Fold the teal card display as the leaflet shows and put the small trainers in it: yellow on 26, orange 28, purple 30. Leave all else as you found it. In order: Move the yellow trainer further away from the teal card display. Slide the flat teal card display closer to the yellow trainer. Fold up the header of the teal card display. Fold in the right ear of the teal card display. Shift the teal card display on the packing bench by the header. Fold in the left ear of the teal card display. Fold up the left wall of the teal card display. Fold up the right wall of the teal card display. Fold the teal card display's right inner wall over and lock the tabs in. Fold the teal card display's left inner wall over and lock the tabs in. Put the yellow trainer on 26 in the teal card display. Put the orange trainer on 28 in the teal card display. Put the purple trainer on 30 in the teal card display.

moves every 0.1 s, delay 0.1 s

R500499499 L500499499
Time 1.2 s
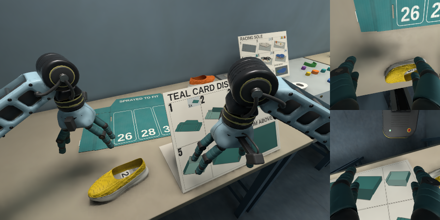C537 R536587310500600500401500488112t519434631i519566631m481566631r481434631e602565290 L444590329500600500599500512111t519566631i519434631m481434631r481566631e396564277 E492537

R500498499 L500498499
R500494499e499494500 L500494499e501494501
R500487499e500488500 L500487499e500488500
R500480499e500480500 L500480498e500480500
R500474498e499476501 L500474498e501475501
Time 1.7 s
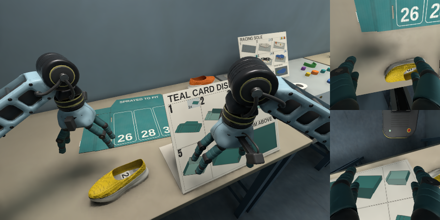C537 R536587310500600499401500487112t519434631i519566631m481566631r481434631e602565290 L444590329500600500599500512111t519566631i519434631m481434631r481566631e396564277 E492537

R500468499e498472502 L500468499e502472502
R500467499e498472502 L500468499e502471502
R500470499e499473501 L500470499e501472501
R500473499e499474500 L500472499e500473500
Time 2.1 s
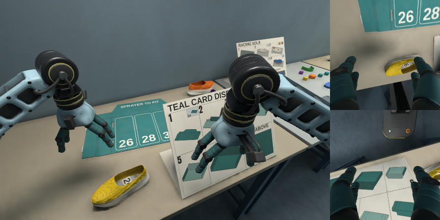C537 R536585310500600500401500488112t519434631i519566631m481566631r481434631e602564290 L444589329500600500599500512111t519566631i519434631m481434631r481566631e397563277 E492537

R500472498e499473500 L500471499e501472501
R500472499e500472500 L500472499e501472500
R500472499e500472500 L500472499e500472500
R500471499e499472501 L500471499e500472500
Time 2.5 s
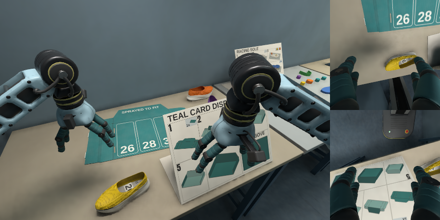C537 R536585310500600499401500487112t519434631i519566631m481566631r481434631e602564290 L444589329500600500599500512111t519566631i519434631m481434631r481566631e397563277 E492537

R500473499e499474501 L500473498e501474501
R500476498e499476501 L500476498e501477500
R500477498e500477500 L500477498e501477500
R500475499e500475500 L500475499e501475500
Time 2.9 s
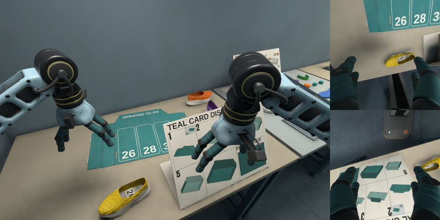C537 R536585310500600499401500487112t519434631i519566631m481566631r481434631e602564290 L444588329500600500599500513111t519566631i519434631m481434631r481566631e396563277 E492537

R500472499e499473501 L500472499e501472501
R500474499e499475501 L500474499e501475501
R500477498e499477501 L499477499e501477501
R499480499e499480500 L500480499e501481500
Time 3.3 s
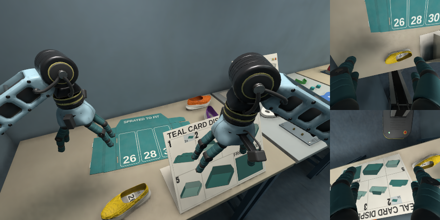C537 R536585310500600499401500487112t519434631i519566631m481566631r481434631e602564290 L444588329500600500599500513111t519566631i519434631m481434631r481566631e396563277 E492537

R499485499e501481499 L500485499e500482499
R500491499 L500491498
hold
hold
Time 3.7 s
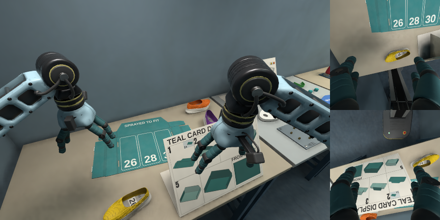C537 R536587310500600499401500487112t519434631i519566631m481566631r481434631e602565290 L444590329500600500599500512111t519566631i519434631m481434631r481566631e396564277 E492537

hold
hold
L500499499
L501499498500501500500t500495500i500505500m500505500r500495500
L509499495500507500500t500488500i500512500m500512500r500488500e502496502
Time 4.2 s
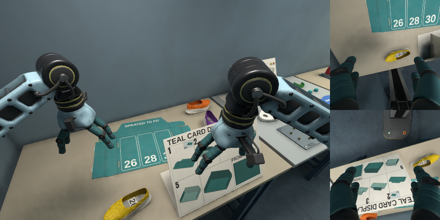C537 R536587310500600499401500487112t519434631i519566631m481566631r481434631e602565290 L444590329500600500599500512111t519566631i519434631m481434631r481566631e396564276 E492537

L518500491500514500500t500488500i500512500m500512500r500488500e503492503
L527507488500522500500t500494501i500511502m500511502r500489502e502488503
L533516486500528500500t500498500i500502500m500502500r500498500e505488505
L535526485500535500500t500491500i500513501m500513501r500487501e504493504
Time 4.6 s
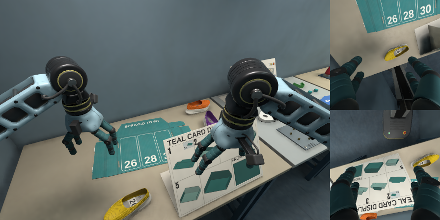C537 R536587310500600499401500487112t519434631i519566631m481566631r481434631e602564290 L450592327500600500600500494091t519554632i519447632m481447632r481553632e397562277 E492537

L537532484500540499500t500477500i500532499m500532499r500468499e508502506
L535539484500542499500t500497500i500505500m500505500r500495500e510510507
L534542485500543499500t500508499i500490498m500490498r500510498
L529543487500540499500
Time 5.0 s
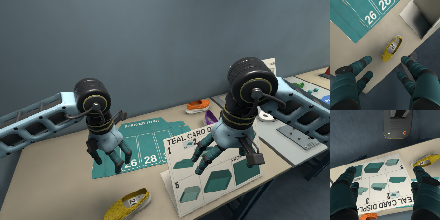C537 R536587310500600499401500487112t519434631i519566631m481566631r481434631e602565290 L462604322499600500587501450063t519542632i519463633m481463633r481537633e399561279 E492537

L524541488500537499500t500507499
L517539491500531499500
L511536494500525499500
L505525496500516499500
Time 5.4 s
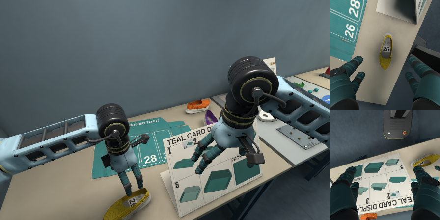C537 R536587310500600499401500487112t519434631i519566631m481566631r481434631e602565290 L470618318500600500558500418089t519553631i519447631m481447631r481553631e403567281 E492537

hold
L500503498
L500500499501500500500
hold
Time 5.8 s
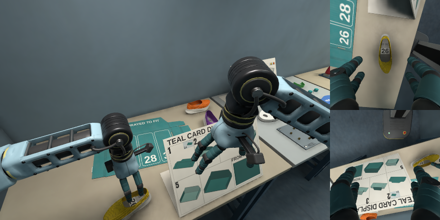C537 R536587310500600499401500487112t519434631i519566631m481566631r481434631e602565290 L471623318500600500549500413089t519553631i519447631m481447631r481553631e404570281 E492537

hold
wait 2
L499499498
hold
hold
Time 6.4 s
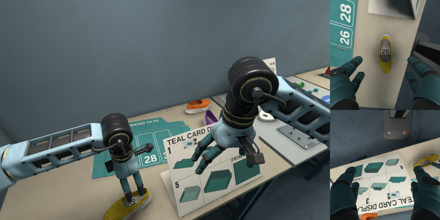C537 R536587310500600499401500487112t519434631i519566631m481566631r481434631e602565290 L471623318500600500549500413089t519553631i519447631m481447631r481553631e404570281 E492537

hold
L501503498t500495500i500505500m500505500r500495500
L502509497i500506500m500506500r500494500
L502518497t500495500
L501526497t500495500i500506500m500506500r500494500
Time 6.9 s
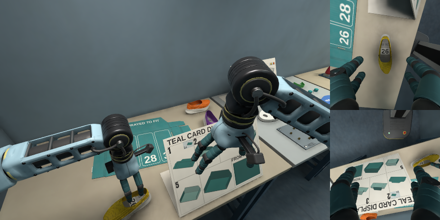C537 R536587310500600499401500487112t519434631i519566631m481566631r481434631e602565290 L472624317500600500549500413083t519549631i519450631m481450631r481550631e404570281 E492537

L500535498t500495500i500506500m500506500r500494500
L500541498t500495500i500506500m500506500r500494500
L500544498t500495500i500506500m500506500r500494500
L500544499t500495500i500505500m500505500r500495500
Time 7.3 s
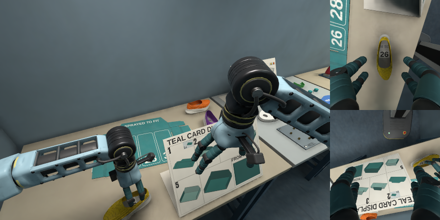C537 R536587310500600499401500487112t519434631i519566631m481566631r481434631e602565290 L472635317500600500549500413071t519544631i519456631m481456631r481544631e405575281 E492537

L500541498t500495500i500505500m500505500r500495500
L499536499t500495500i500505500m500505500r500495500
L499527499t500495500i500505500m500505500r500495500
L499518499t500495500i500505500m500505500r500495500
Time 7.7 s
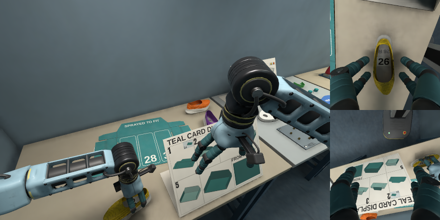C537 R536587310500600499401500487112t519434631i519566631m481566631r481434631e602565290 L472650317500600500549500413060t519538631i519462631m481462631r481538631e407581280 E492537

L500509498t500495500i500505500m500505500r500495500
Lt500495500i500505500m500501500r500495500
L500501498t500495500i500505500r500495500
Lt500495500i500505500m500501500r500501500
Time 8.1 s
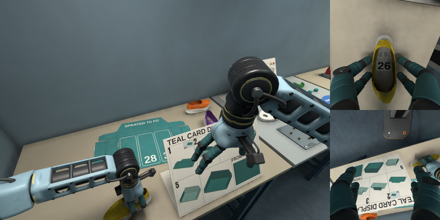C537 R536587310500600499401500487112t519434631i519566631m481566631r481434631e602565290 L472654317500600500549500413048t519532631i519467631m481463631r481534631e408582279 E492537

Lt500495500i500499500m500501500r500501500
Lt500495500i500499500
Lt500497499i500506499m500506500r500493499
Lt500489497i500521495m500520497r500481496
Lt500482494i500533490m500533492r500469491
